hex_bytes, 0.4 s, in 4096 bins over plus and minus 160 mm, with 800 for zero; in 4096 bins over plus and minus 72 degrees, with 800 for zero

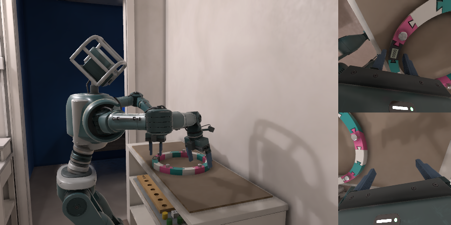R 141 391 1165, 19 97 14, 62 -1 -78, 110. L -75 447 1479, 0 100 0, 98 0 -20, 44. Base. Camera 512, 0 14 99, 100 0 0

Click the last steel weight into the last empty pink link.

8008008008008008000018067F799480080080098C800800800
